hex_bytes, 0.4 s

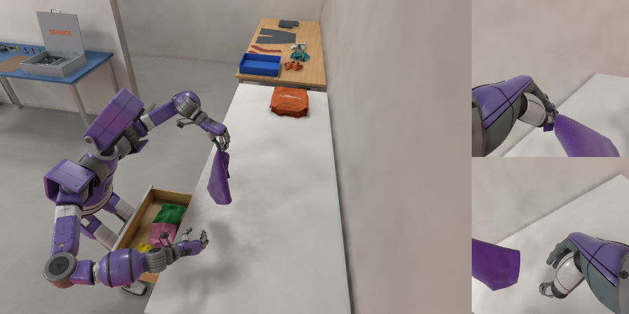R -145 984 655, 6 37 93, 96 22 -15, 38, tips 15 20 124, 21 73 125, 4 74 125, -13 74 122. L -44 738 902, 31 94 -15, -85 34 40, 0, tips 15 -43 125, 22 -51 126, 7 -53 127, -12 -47 122. Base. Camera 1956, 1 66 75, 100 -2 0

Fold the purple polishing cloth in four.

80080080080080080099A800800800800800800800800800800800800800800800800800800FFF800800800800800800800800800800800800800800800
